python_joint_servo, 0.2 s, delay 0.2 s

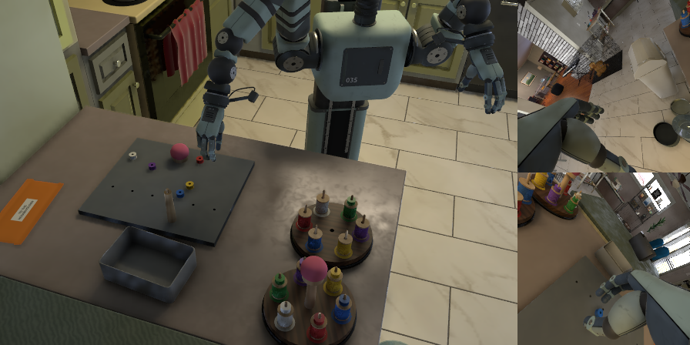R joints 160 2 -53 124 -27 -4 -10, 403 -453 131, 1 0 -100, 90 -43 1, 31, tips 13 18 105, 20 61 105, 5 61 105, -8 34 55. L joints 169 22 49 111 67 -28 2, 446 168 280, 0 0 -100, -96 -29 0, 81, tips 13 10 103, 18 -89 104, 3 -89 105, -11 -90 102. Torso joints 718. Base. Camera 1383 -436 910, -75 7 -66, 9 100 0
right.servo_j([2.798, 0.029, -0.922, 2.167, -0.474, -0.070, -0.166])
right.gripper.move(0.031)
right.move_thumb(0.013, 0.018, 0.105)
right.move_index(0.020, 0.061, 0.105)
right.move_middle(0.005, 0.061, 0.105)
right.move_ring(-0.008, 0.034, 0.055)
left.servo_j([2.953, 0.392, 0.851, 1.943, 1.164, -0.481, 0.029])
left.gripper.move(0.081)
left.move_thumb(0.013, 0.010, 0.103)
left.move_index(0.018, -0.089, 0.104)
left.move_middle(0.003, -0.089, 0.105)
left.move_ring(-0.011, -0.090, 0.102)
torso.move(0.718)
base.move(0.000, 0.000, 0.000)

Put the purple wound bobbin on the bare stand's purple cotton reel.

right.servo_j([2.691, 0.199, -1.140, 2.060, -0.571, -0.030, -0.188])
right.move_thumb(0.013, 0.017, 0.105)
right.move_index(0.020, 0.062, 0.105)
right.move_ring(-0.008, 0.034, 0.056)
left.servo_j([2.954, 0.392, 0.851, 1.945, 1.165, -0.481, 0.031])
